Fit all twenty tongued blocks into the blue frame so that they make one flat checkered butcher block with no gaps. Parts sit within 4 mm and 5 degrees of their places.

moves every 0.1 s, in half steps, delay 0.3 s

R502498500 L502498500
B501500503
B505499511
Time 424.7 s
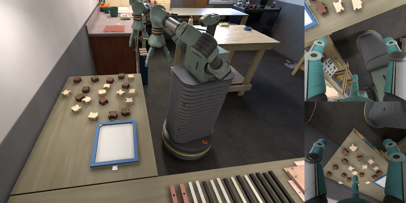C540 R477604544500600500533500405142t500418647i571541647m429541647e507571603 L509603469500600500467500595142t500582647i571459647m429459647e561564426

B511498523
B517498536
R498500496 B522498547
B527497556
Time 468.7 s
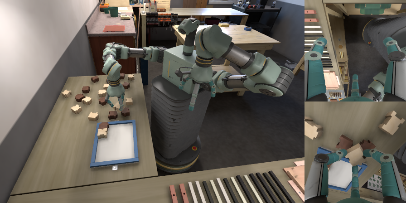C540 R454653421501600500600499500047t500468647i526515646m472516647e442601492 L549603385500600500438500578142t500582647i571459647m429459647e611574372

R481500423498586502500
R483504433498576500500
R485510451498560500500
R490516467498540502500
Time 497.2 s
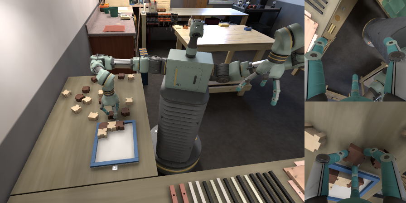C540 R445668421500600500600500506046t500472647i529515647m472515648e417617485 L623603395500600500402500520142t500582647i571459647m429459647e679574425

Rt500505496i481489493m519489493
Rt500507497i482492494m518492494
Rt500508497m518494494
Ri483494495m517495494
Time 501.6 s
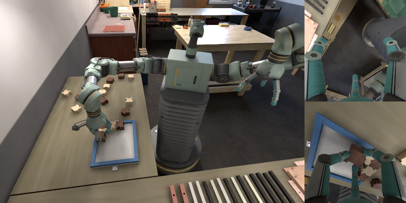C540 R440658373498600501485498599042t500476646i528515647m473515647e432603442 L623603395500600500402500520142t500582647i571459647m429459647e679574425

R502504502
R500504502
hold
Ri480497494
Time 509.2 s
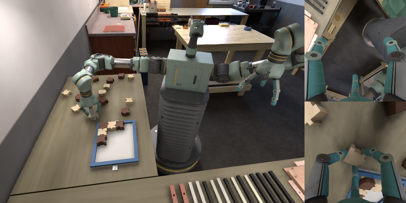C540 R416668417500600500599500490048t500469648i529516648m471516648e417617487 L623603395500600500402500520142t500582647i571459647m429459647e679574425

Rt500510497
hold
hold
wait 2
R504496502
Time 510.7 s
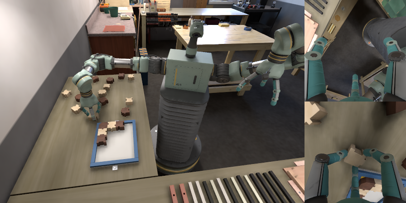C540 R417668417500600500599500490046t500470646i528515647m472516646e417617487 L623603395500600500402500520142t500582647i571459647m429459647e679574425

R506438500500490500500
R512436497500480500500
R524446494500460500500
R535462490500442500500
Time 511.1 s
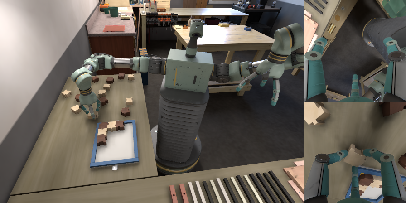C540 R417663417500600500600500491046t500470646i528515647m472516646e417616487 L623603395500600500402500520142t500582647i571459647m429459647e679574425

R545478489500424500500
R549488487500414500500i483493494m517494494e503482482
R553494486500408500500
R553496486498408500500
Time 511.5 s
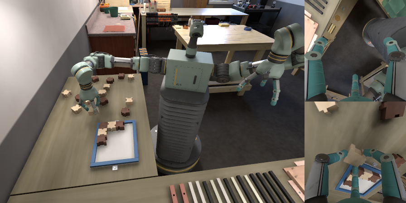C540 R421655416500600500599500515046t500470646i528515647m472516646e417613484 L623603395500600500402500520142t500582647i571459647m429459647e679574425

R553498486498406500500
R553498486498406500500
R553496486500406500500
R553496486500406500500
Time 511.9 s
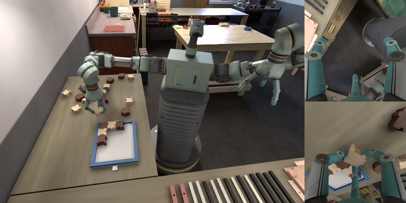C540 R429654413500600500577500563046t500471646i528515647m472516646e418611481 L623603395500600500402500520142t500582647i571459647m429459647e679574425

R553496486500406500500
R553496486498406500500
R553498486498406500500
R553498486498406500500e510480469
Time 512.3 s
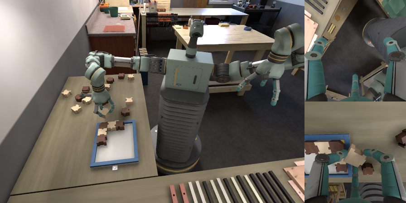C540 R438654410500600500532500595046t500471646i528515647m472516646e418609477 L623603395500600500402500520142t500582647i571459647m429459647e679574425

R553498486500406500500i483494494
R553496486500406500500
R553496486500406500500
R553496486500406500500
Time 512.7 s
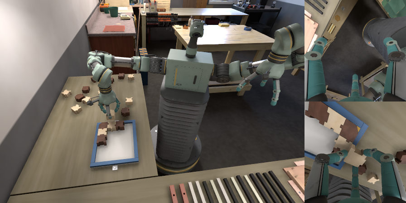C540 R447654407500600499477501597046t500471646i528515647m472516646e420607473 L623603395500600500402500520142t500582647i571459647m429459647e679574425

R551498485498406500500
R551498485498406500500
R551498485498406500500
R553496486500408502500
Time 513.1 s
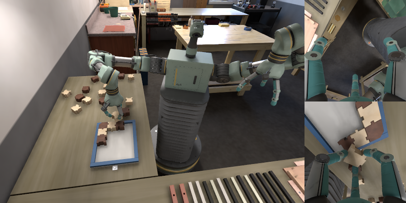C540 R456654404500600499429500570046t500471646i528516647m472516646e422603467 L623603395500600500402500520142t500582647i571459647m429459647e679574425

R549500487500414502500
R545504489500422500500
R533510492500438500500
R522514496500456500500
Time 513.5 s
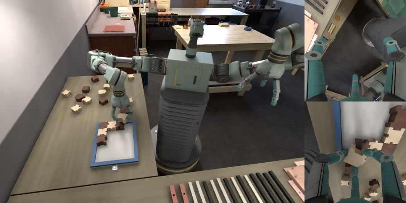C540 R465654402500600499403500522046t500471646i528516647m472516646e424601461 L623603395500600500402500520142t500582647i571459647m429459647e679574425

R512514499500476500500
R506510500
hold
hold
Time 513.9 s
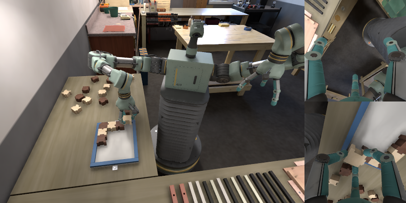C540 R470656400500600499401500487046t500471646i528516647m472516646e426600456 L623603395500600500402500520142t500582647i571459647m429459647e679574425

hold
R500498502
hold
hold
R500500502
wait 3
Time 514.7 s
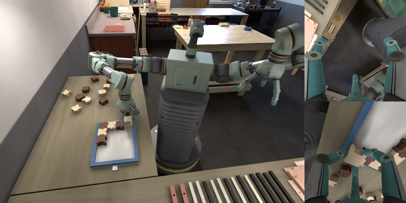C540 R471657400500600499401500485046t500471646i528516647m472516646e426600455 L623603395500600500402500520142t500582647i571459647m429459647e679574425

Rt500509497i483494494m517495494
R500496502
hold
R500498502
R502500502502502500500
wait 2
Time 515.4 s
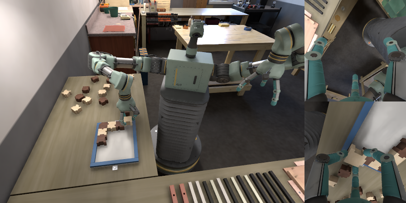C540 R470658400500600499401500485046t500471646i528516647m472517646e426600455 L623603395500600500402500520142t500582647i571459647m429459647e679574425

R500498502
hold
hold
R500500502
R502502502t500508497i482495494
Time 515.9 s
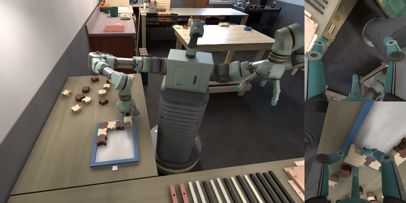C540 R471658400500600500401500486046t500471646i528516647m472517646e427600455 L623603395500600500402500520142t500582647i571459647m429459647e679574425

R502504502500502500500
R502504502
R500504502
R500504502
hold
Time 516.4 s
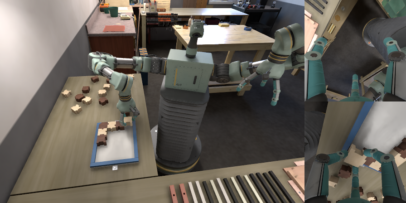C540 R471659400500600500401500486046t500471646i528517647m472517647e426601455 L623603395500600500402500520142t500582647i571459647m429459647e679574425

hold
hold
R502504502500498500500
R502508502502498502500
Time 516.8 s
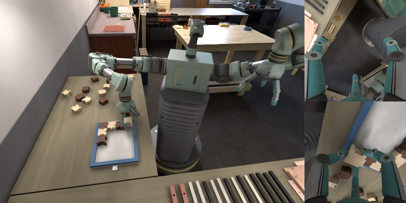C540 R471660400500600500401500487046t500472646i528517647m472517646e426601455 L623603395500600500402500520142t500582647i571459647m429459647e679574425

R502518504
R500524504
R500528504
R500528504
R500524504
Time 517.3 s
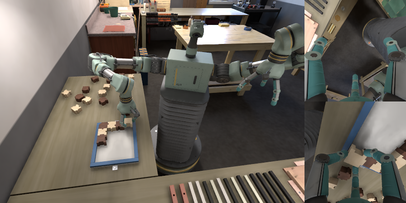C540 R471662400499600501401499486046t500472646i528517647m472517646e427602454 L623603395500600500402500520142t500582647i571459647m429459647e679574425

R500518502
R500510502
hold
hold
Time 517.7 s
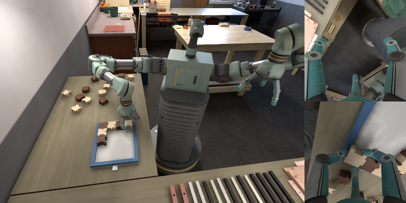C540 R471666400499600501401499486046t500472646i528517647m472517646e426604454 L623603395500600500402500520142t500582647i571459647m429459647e679574425

hold
R498504502t500503499i491497498m509497498
R498500502t500500501i500500501m501500500
R498498502t500499500i501501500m499501500
R498496502t500498500i502501500m498501500
R500490502t500496500i503502500m497502500
R500482502t500493500i505503500m495503500
